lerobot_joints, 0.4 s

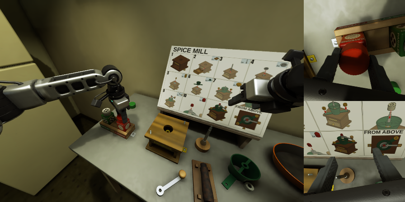R joints 118 73 -97 134 -106 85 70, 421 -273 1066, 61 -8 -78, -14 -99 -1, 61. L joints 86 42 -85 98 -92 93 -170, 462 179 927, 0 0 -100, 71 70 0, 47. Torso joints 380. Base. Camera 128 8 1269, 81 7 -58, 9 -100 0
{"right_j1.pos": 118.0, "right_j2.pos": 72.6, "right_j3.pos": -96.8, "right_j4.pos": 134.5, "right_j5.pos": -106.0, "right_j6.pos": 84.7, "right_j7.pos": 70.3, "right_grip.pos": 56, "left_j1.pos": 86.4, "left_j2.pos": 42.1, "left_j3.pos": -84.8, "left_j4.pos": 98.3, "left_j5.pos": -92.3, "left_j6.pos": 92.8, "left_j7.pos": -169.6, "left_grip.pos": 42, "t1.pos": 379.7, "forward.pos": 0.0, "left.pos": 0.0, "turn_left.pos": 0.0}

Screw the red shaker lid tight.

{"right_j1.pos": 118.0, "right_j2.pos": 72.6, "right_j3.pos": -96.8, "right_j4.pos": 134.4, "right_j5.pos": -105.9, "right_j6.pos": 84.7, "right_j7.pos": 70.3, "right_grip.pos": 56, "left_j1.pos": 86.4, "left_j2.pos": 42.1, "left_j3.pos": -84.9, "left_j4.pos": 98.3, "left_j5.pos": -92.3, "left_j6.pos": 92.8, "left_j7.pos": -169.6, "left_grip.pos": 56, "t1.pos": 379.7, "forward.pos": 0.1, "left.pos": -0.1, "turn_left.pos": 0.0}
